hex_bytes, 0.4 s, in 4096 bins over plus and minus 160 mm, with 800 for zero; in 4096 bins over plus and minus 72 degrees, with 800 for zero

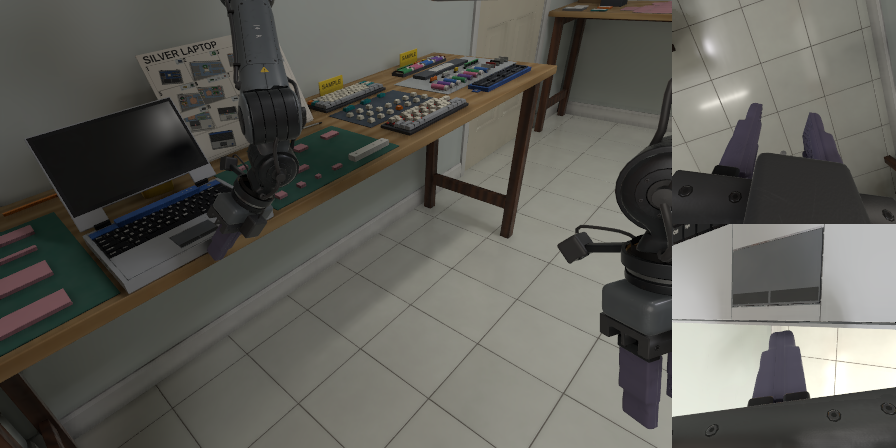R -251 438 603, -62 79 -3, 49 42 76, 0. L 275 377 235, 9 95 -30, -96 0 -27, 41. Base. Camera 446, -5 55 83, 100 8 0

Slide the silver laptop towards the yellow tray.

8AC7E67B47FE733870FFC800800800800800800904800800800
